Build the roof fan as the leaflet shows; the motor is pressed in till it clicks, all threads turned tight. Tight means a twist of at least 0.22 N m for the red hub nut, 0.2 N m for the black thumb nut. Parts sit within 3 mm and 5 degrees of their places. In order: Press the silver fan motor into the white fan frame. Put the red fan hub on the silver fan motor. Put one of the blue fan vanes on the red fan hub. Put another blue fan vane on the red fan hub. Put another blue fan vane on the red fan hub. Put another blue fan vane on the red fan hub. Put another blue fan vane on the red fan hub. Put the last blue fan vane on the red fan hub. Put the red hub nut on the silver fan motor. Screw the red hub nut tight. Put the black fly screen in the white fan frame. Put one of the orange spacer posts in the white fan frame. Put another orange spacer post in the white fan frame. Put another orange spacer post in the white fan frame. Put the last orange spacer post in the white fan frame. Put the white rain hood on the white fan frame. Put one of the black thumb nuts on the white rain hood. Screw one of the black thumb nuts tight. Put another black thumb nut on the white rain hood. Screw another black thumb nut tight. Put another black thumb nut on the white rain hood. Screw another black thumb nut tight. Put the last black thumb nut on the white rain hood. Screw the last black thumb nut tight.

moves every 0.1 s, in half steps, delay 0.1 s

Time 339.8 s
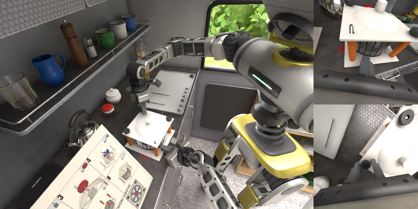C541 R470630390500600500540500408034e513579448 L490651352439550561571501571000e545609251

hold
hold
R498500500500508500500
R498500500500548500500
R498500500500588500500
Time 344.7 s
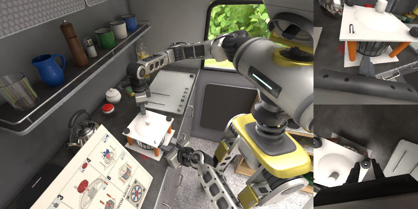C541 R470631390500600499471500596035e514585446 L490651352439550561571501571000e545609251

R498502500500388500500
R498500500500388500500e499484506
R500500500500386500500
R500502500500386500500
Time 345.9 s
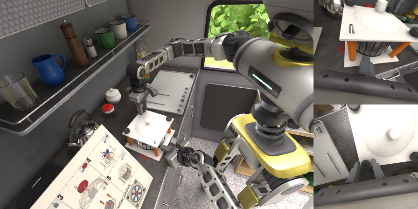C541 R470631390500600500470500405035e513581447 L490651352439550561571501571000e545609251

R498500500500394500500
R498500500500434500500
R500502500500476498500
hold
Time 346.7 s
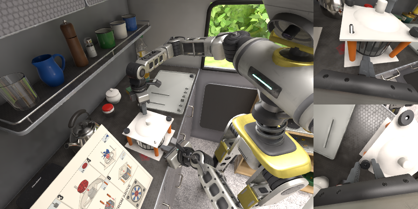C541 R470631390500600500540500408023e513578448 L490651352439550561571501571000e545609251

hold
R498502500500508500500
R498502500500546500500
R498502500500588500500
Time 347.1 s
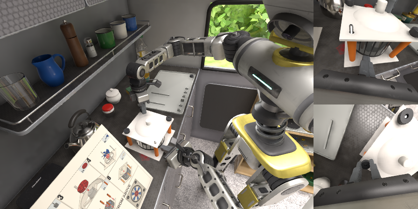C541 R470631390500600500533500406022e513578448 L490651352439550561571501571000e545609251

R498502500500608500500
R498502500500612500500
R498502500500612500500
R498502500500614500500
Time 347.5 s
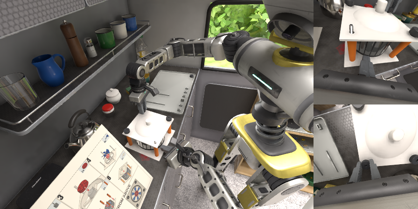C541 R470631390500600500456500410022e513580447 L490651352439550561571501571000e545609251

R498502500500614500500
R498502500500612500500e502502502
R498502502500612500500
R498502502500612500500
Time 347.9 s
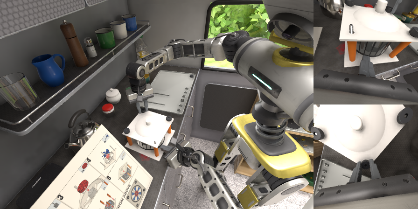C541 R470631390500600500404500474022e513582447 L490651352439550561571501571000e545609251

R500502502500614500500
R500502502500614500500
R500502500500612500500
R498502500500612500500
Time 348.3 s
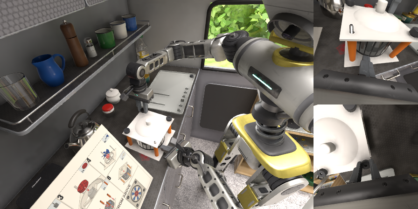C541 R470631390500600500417500555022e514584447 L490651352439550561571501571000e545609251

R498502500500612500500e500504498
R500502500500612500500
R500502500500614500500
R500502500500614500500
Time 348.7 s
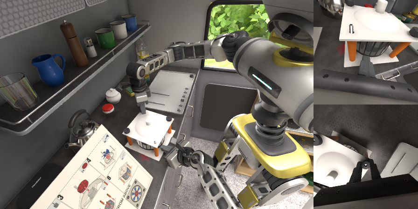C541 R470631390500600500486500599022e514585446 L490651352439550561571501571000e545609251

R500502500500612500500
R500502498500612500500
R500502498500612500500e502508498
R500502498500612500500
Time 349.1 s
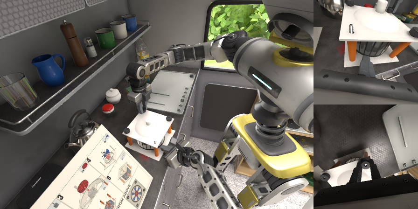C541 R470631390500600500565500576022e514588446 L490651352439550561571501571000e545609251

R500502498500612500500
R498502498500612500500
R498502498498612500500
R498502498498606500500
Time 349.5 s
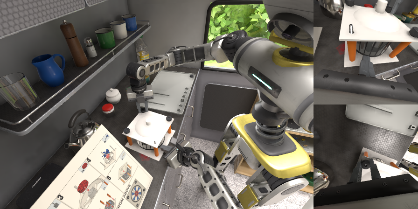C541 R470631391500600500600500503022e515590445 L490651352439550561571501571000e545609251

R498502498500566500500
R498502498500524500500
hold
hold
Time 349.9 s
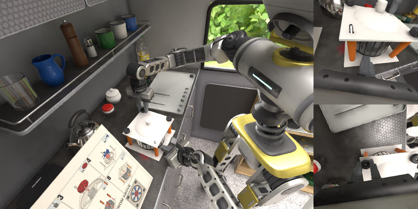C541 R470631391500600500593500463022e515593444 L490651352439550561571501571000e545609251

R498502498498498500512
hold
R498500500500500500500
R498500500
R498502500500492500500e498492502
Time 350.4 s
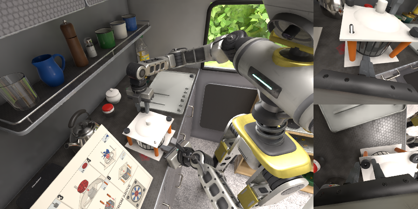C541 R470631390500600500593500463034e515593444 L490651352439550561571501571000e545609251

R498502500500452500500e496486504
R498500500500410500500
R498502500500392500500
R498502500500388500500
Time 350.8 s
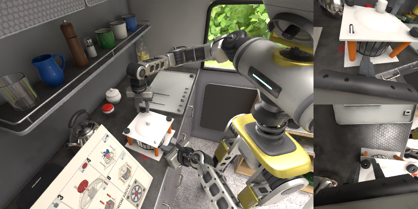C541 R470631390500600500600500497034e515591445 L490651352439550561571501571000e545609251

R498502500500388500500
R498500500500388500500
R498500500500388500500
R498502500500388500500
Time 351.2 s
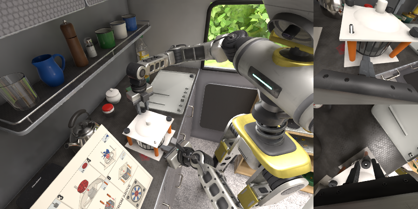C541 R470631390500600500569500572034e514588445 L490651352439550561571501571000e545609251

R498502500500388500500e496484504
R498500500502388500500
R498500500502386500500
R500502500500386500500
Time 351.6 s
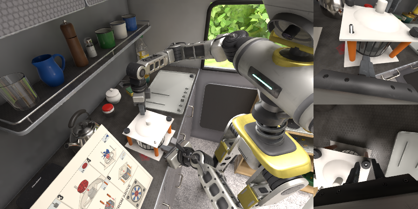C541 R470631390500600500492500600034e514585446 L490651352439550561571501571000e545609251

R498502500500388500500
R498502500500388500500
R498502500500388498500
R500502500500388498500
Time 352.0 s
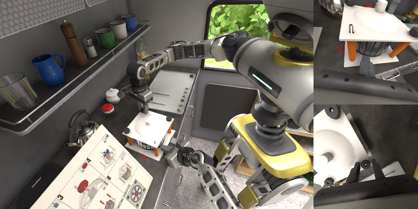C541 R470631390499600500420500560034e514584447 L490651352439550561571501571000e545609251

R498500500500388500500
R498500500500388502500e498486504
R498502500500386500500
R498502500500386500500
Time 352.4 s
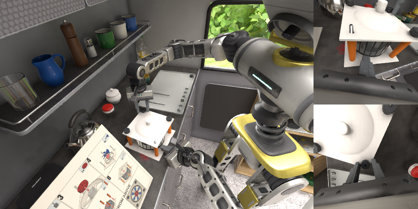C541 R470631390500600500402500480034e513582447 L490651352439550561571501571000e545609251

R498502500500388500500
R498500500500388500500
R498500500500388500500
R498502500500388500500
